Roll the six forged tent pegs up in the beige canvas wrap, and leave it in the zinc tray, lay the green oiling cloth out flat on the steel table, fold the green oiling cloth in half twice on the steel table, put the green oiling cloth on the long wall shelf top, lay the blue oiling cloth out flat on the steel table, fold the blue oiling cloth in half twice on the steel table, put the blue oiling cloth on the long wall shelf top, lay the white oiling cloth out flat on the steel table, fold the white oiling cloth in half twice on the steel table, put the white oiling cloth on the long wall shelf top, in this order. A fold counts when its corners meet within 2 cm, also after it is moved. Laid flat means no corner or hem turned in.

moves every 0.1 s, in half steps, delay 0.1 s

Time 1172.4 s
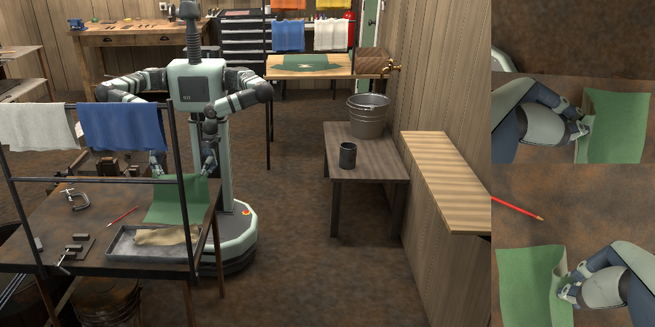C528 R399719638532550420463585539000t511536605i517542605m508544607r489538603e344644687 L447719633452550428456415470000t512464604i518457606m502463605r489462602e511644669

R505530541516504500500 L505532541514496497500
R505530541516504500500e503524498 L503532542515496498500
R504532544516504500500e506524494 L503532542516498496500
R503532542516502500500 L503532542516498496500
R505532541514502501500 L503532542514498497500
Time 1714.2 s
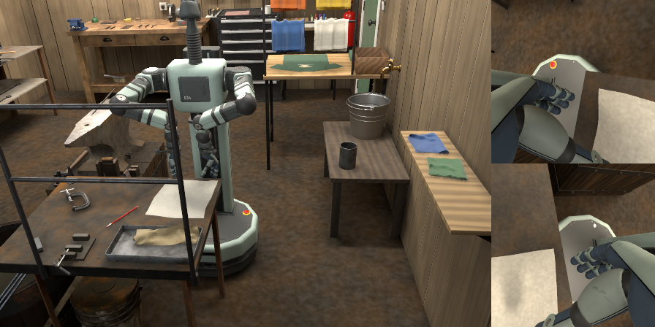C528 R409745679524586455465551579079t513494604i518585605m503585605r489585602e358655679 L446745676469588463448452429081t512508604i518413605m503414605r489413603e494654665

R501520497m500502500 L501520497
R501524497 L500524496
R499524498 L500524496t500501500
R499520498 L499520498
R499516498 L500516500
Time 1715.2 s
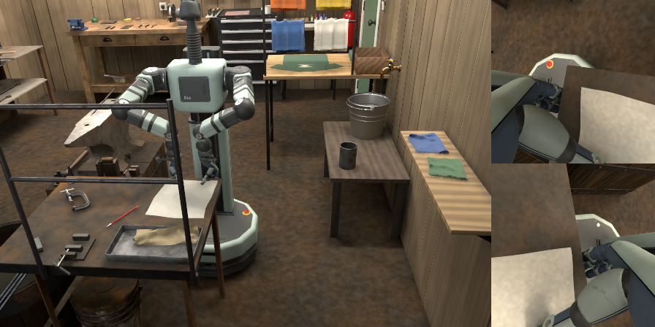C528 R408753678524586455465551579081t513491604i518585605m503586605r490585602e360660679 L446753674469588463448452429081t513511603i517413605m503412605r489413603e492660665

R503500505496500498500t500505501i500498500r500498500 L499500507t500496501i500503500m500502500r500500499
R502500508496500498500t500506501i500498500m500499500r500498500 L499500507497500502500t500494501i500502500m500505500r500501500
R502502508497500499500t500515502i500494501m500497500r500497500 L498500508t500499500i500501499r500502500
R502500508497500499500t500504501i500499500 L499500510498500504500t500493502i500504500r500505500
R503500510496500498500t500501501i500497500m500495500r500498500 L498500508498500504500t500483504i500510501m500505500r500508500
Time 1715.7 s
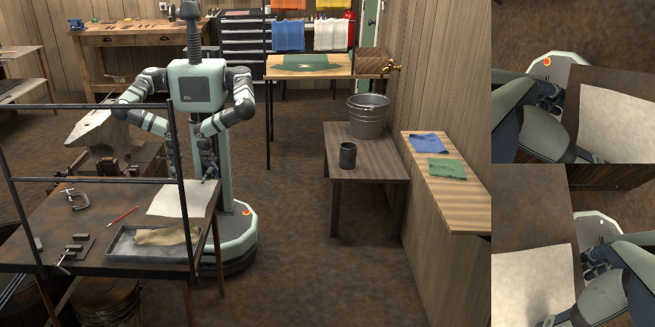C528 R409753679525584452466554577073t513495604i518579606m503582605r490580602e359661680 L445753676468586461449449430079t513509604i517418605m503417605r489417602e492660665

R502500508496500498500t500506501i500500499m500499500r500497500 L498498508495500503500t500494501i500502500m500502500r500501500
R504500507495500498500t500516501i500495501m500498500r500498500 L498498508495500503500t499499500i500501500m500504500r500502500
R504500507495500498500t500502500i500500499m500498500r500497500 L499500507497500502500t499494501i500501500m500501500r500504500
R502500508496500498500t500497500i500497500m500495500r500497500 L499500507495500503500t500501500i500499500r500501500
R502500508496502498500m500495500r500496500 L498500508495500503500t500498500i500503500m500503500r500503500
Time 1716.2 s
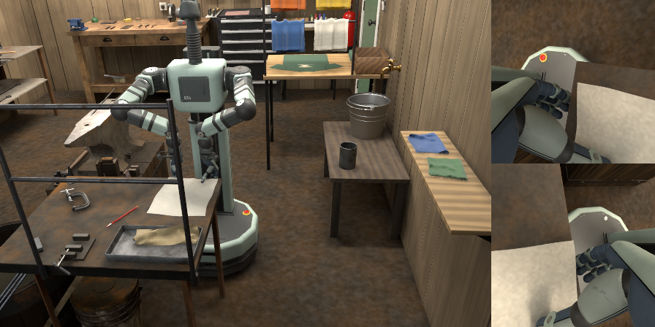C528 R410753680527581448467559574067t513497605i518576606m504578605r490576602e358661680 L445753677464583457451444433069t513504605i517424606m503421605r489423602e493660665

R503498505494502497500i500496500m500495500 L498500508494500506500t500495500m500505500r500503500
R503498505492500498500t500498500m500495500r500496500 L498498508494500506500t500491500m500505500r500505500
R502498508492500498500i500497500m500496500 L499498507493500504500t500490500i500503500m500505500r500504500
R502498508494500497500t500503501i500499500m500499500r500496500 L498498508493500504500t500490500m500505500r500504500
R501500506493500495500t500513502i500494500m500497500 L498500508492500507500t500492500i500503500m500505500r500504500
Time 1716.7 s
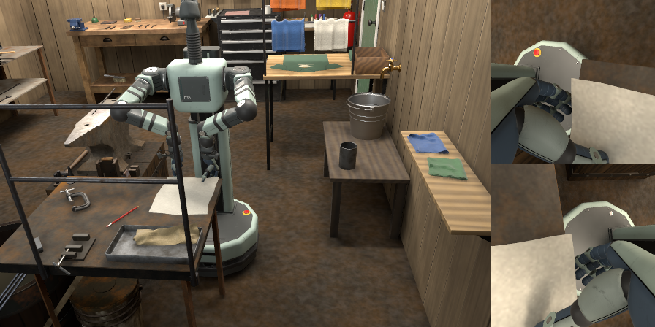C528 R411753681529577443469564571065t513494605i518572606m504571605r490571602e358662680 L444753679461579452454439436058t513497605i517427606m504427605r489428602e494661665

R503500505491500496500t500502500i500498500m500497500r500498500 L498500508492500507500t500497500i500503500m500505500r500504500
R504498507491500496500t500502499i500496500m500496500r500497500 L498500508492500507500t500497500i500503500m500504500r500503500
R504498507490500494500t500502499i500495500m500495500r500496500 L499502507490500506500t500495500i500503500m500504500r500504500
R502500508488500495500t500507499 L499500507488500507500t500492500i500504500m500503500
R502500508488500495500t500509500i500496500m500496500r500497500 L498500508487500510500t500495500i500504500m500504500r500504500
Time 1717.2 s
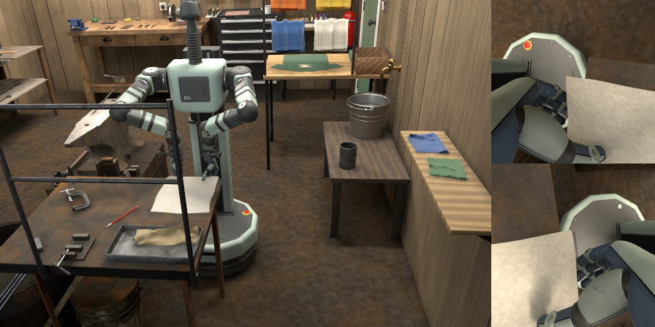C528 R412752682532570436472572564049t513504605i518565606m504565605r490566602e356664681 L443753680456571445458430442046t513492605i517432606m504435605r489434602e495663666

R502498508490500494500t500509500 L498500508489500509500i500505500
R501498506491502496500t500510500i500498500r500498500 L499500507492500507500t499496500
R502500503494500497500t500505499i500495499m500497499 L500500504494500506500t500495500e512510505
R501500502496500498500t500500499i500499500m500499500 Le510510506
Rt500502500i500501500 L499500503498500501500t500496499i500504499m500501499r500502500
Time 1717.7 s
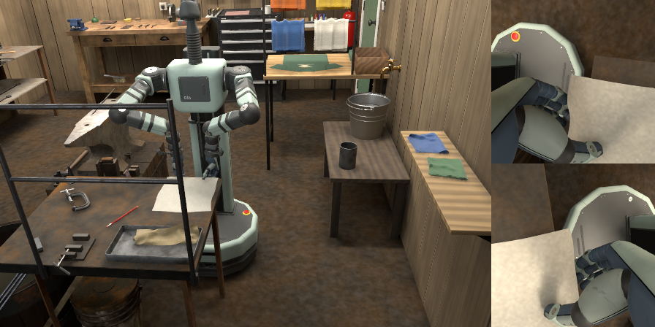C528 R412752683534564431475577559036t513513604i517560605m504561605r490563602e355666682 L443752681452564440463424447039t513488605i517437606m504437605r489437602e498666667

R501500502t500506500i500497500m500499500r500498500 Lt501488498i500508498m500504499r500506500
Rt501515498i500491498m500496499r500494500 Lt500497500i501500500m499500500r501500500
Rt500503500i500501500m500501500r499500500 Lt500494499i500501500m500501500r500501500
Rt499503500r500502500 Lt500497500i500496501m500498501r500497500
Ri500506501r500503500 L501500502t500496500
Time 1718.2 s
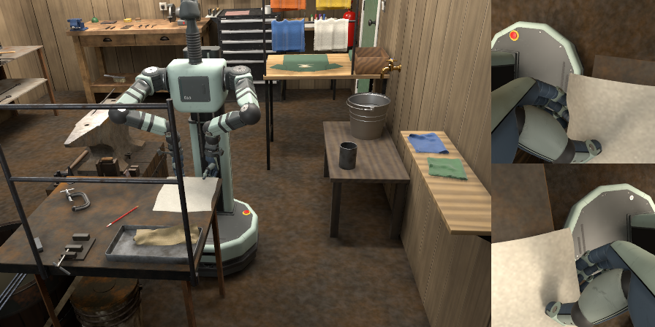C528 R412752683534564431476577559032t513515605i518558605m504561605r489561602e355666682 L443752681452564440463423448034t513487604i518441605m503439605r490439602e498666667

Lt500495500m500499500
R500500504t500504499
R500500504498500501500t500505499 Lt500494500
R501500506t500506499 L501500502498500501500
R502500508497500499500t500504500i500499500r500498500 Lt500493499
Rt500508499i500496499m500498499r500494500 L500502504498500501500t500493499
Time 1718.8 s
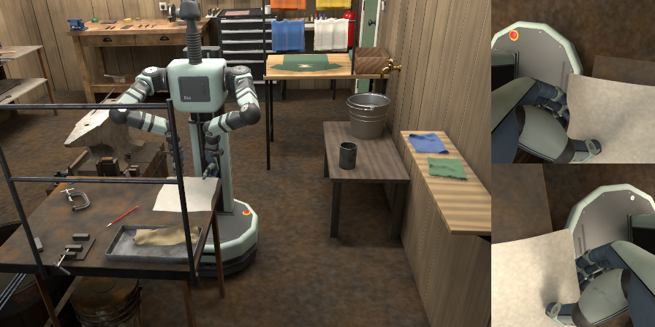C528 R412752684534563430475578558035t513515604i518562605m504562605r490563602e355666682 L443752681452563439464423448035t512486605i518438606m503438605r489437602e498666667

R500502504499500498500t500501500i500499500m499500500r500499500 Lt500492499
Rt500502500i500501500m500499500
R499500503498500501500t500501500i500503500m500501500r500504500 L501500502t500493499i500499500m500499500r500499500
R500494500m500501500 L501496502499500498500
R499490498499500503500t501500500i500503500m500503500r500503500e502498499 L501492502496500498500t500495499i500497500m500498500r500498500
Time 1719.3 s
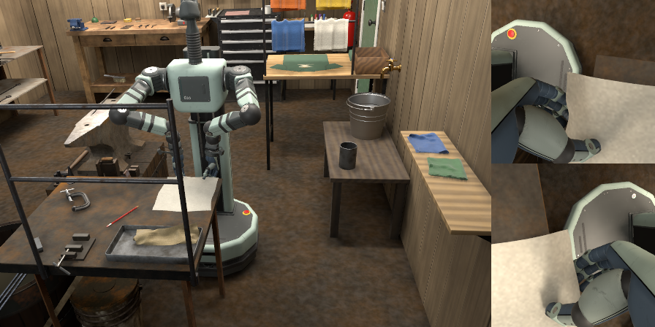C528 R412752684535562429476579557034t512515605i518561605m503562605r490561602e355667682 L443752681451563439464422449035t512485605i518438606m503438605r489437602e498666667

R500488496498500504500t500499500 L500488500496500498500i500498500
R496490498498500504500r500502500 L502488499496500498500t501499499
R492492498 L506492499t500504500m500499500
R482496501t500499500 L513496499t500505501
R474498503 L518498499t500505501
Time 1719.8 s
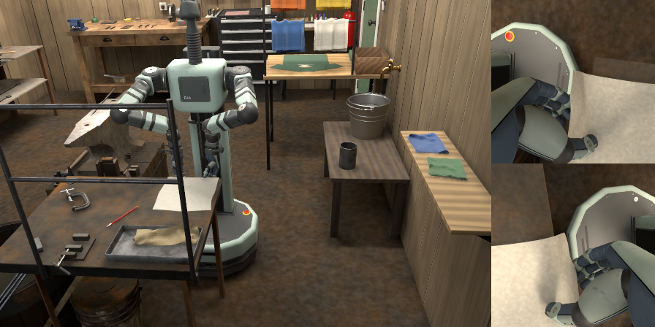C528 R411750683533561429474579556037t513515605i518564605m503564605r490565602e356666682 L444750681453562437463421451033t513481604i518436606m503436605r489435602e496665666

R468498504 L521498500
R470498503 L522498499
R477496504t500501500m500499500r500499500 L516496500t500499500m500501500
R488494502 L510496501t500499500
R497492502m500501500r500498500 L504492502t500498500i500502500r500502500
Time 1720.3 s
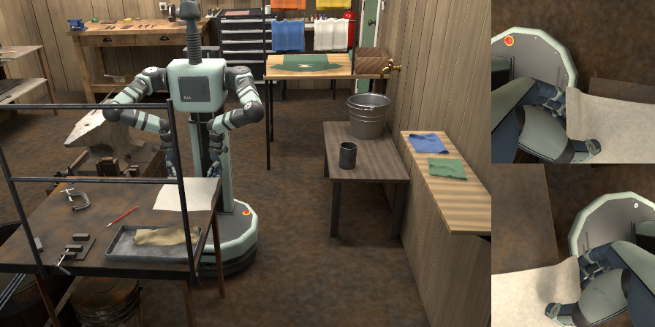C528 R404749684533561428474579556037t513514605i518564605m503564605r490565602e347664686 L449749680452562437463421451037t513485605i518436606m503436605r489435602e502663667

R499488503t500506499i500497500m500499500r500495500 L501488502t500499500i500501500m500501500r500501500
R499486503t500501500i500499500r500499500 L501484502t500499500i500501500r500503500
R499486503t500503500i500499500m500499500r500499500 L501484502t500494499i500504499m500502500r500505500
R501488502t501510498i500495499m500497499r500497500 L501488502t500499500i500502500m500501500r500501500
R501492502503500501500t500501500i500498500m500498500r500498500 L501494502502500499500r500501500
